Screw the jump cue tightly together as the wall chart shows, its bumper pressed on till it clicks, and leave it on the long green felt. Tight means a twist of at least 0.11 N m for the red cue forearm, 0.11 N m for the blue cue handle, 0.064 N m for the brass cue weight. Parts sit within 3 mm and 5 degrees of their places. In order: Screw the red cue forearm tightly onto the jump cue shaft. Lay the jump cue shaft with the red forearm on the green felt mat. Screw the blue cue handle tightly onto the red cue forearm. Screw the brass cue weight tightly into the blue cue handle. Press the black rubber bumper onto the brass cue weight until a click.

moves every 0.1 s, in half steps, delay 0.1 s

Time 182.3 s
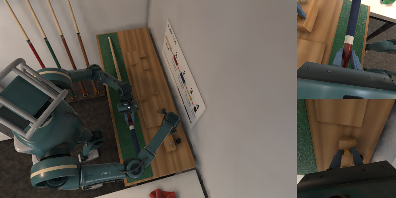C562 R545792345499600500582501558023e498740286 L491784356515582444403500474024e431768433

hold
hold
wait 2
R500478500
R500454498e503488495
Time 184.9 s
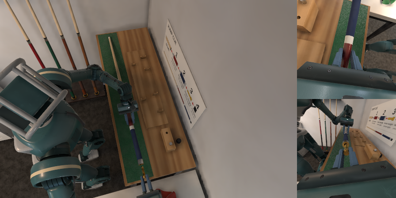C562 R511773283476511596590466527017e451761214 L491784356515582444403500474024e431768433

hold
hold
R500500502502500501500
R501502506502498501500
R500502508
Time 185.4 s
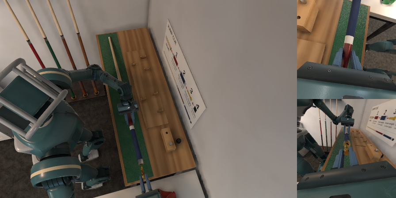C562 R511773283475510596590466527017e451761214 L491784356515582444403500474024e431768433

R501502510
R499502511
R498502509
R496502509
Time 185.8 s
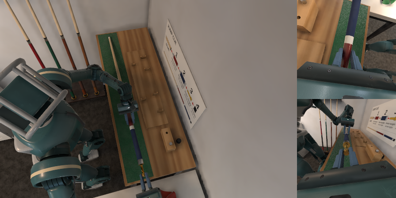C562 R511774285475510596590466527017e452762215 L491784356515582444403500474024e431768433

R497500511
R497500511
R496500509502498500500
R496502509
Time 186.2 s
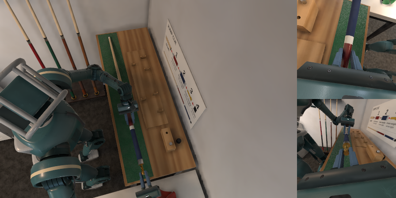C562 R510774288475510596590466527017e452763216 L491784356515582444403500474024e431768433

R497500511
R497500511
R496500509
R498500509
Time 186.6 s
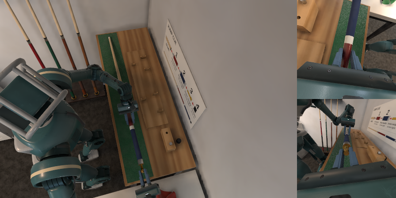C562 R510774290474509596590466528017e452764216 L491784356515582444403500474024e431768433

R499500511
R497500511
R497500511
R496502509
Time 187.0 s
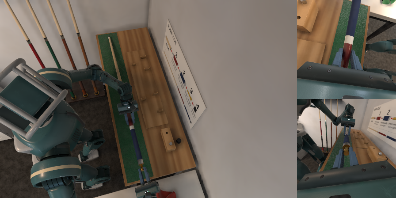C562 R509774292474509596590466528017e452764217 L491784356515582444403500474024e431768433

R496502509
R497500511
R497500511
R498500509
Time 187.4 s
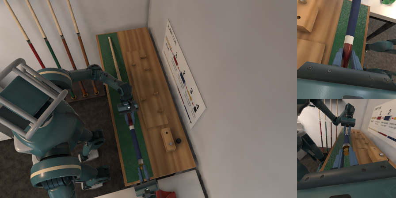C562 R508775294474509596590466528017e452765217 L491784356515582444403500474024e431768433

hold
hold
R499500502488506549500
R499500502475510595500
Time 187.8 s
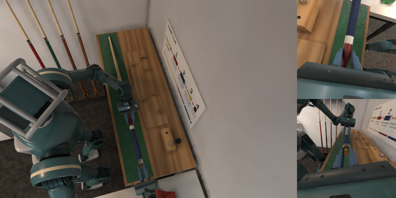C562 R508775295474509596591470528017e452764216 L491784357515582444403500474024e431768433

R499500502469512613500
R498500500470512615500
R496498501470512615500
R499498502469512613500
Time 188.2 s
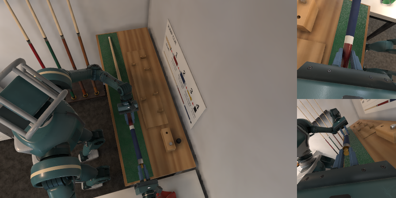C562 R508775295475509596582555516017e454757212 L491784357515582444403500474024e431768433

R499500502469512613500
R499500502470512615500
R496500501470512615500
R496500501469510613500
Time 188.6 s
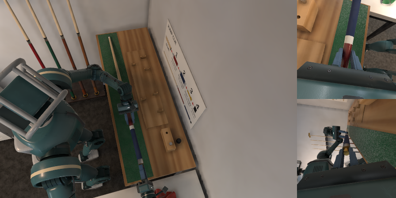C562 R508775295476510597511599493017e456750210 L491784357515582444403500475024e431768433

R498498500469510613500
R499498502469512613500
R499500502469512613500
R499500502470512615500
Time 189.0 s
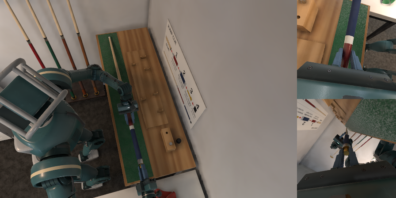C562 R508775295475511596433569475017e458746209 L491784357515582444403500475024e431768433

R499500502470512615500
R498500500469510613500
R498500500470510615500
R498500500469512613500
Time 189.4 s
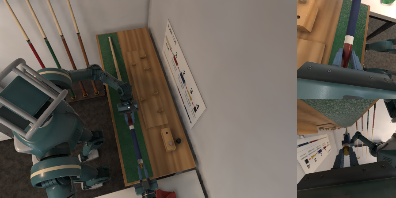C562 R508775295475511596404487476017e460743209 L491784357515582444403500475024e431768433

R499498502469512613500
R499498502470510609500
R499500502477508588500
R498500500483506564515
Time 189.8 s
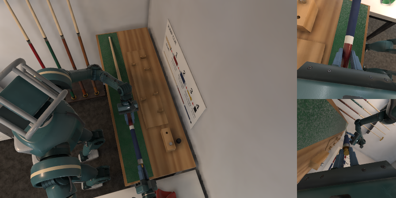C562 R508775295474511596445417494017e461741209 L491784357515582444403500475024e431768433

R498500500491502535506
hold
hold
R500500500502500491509
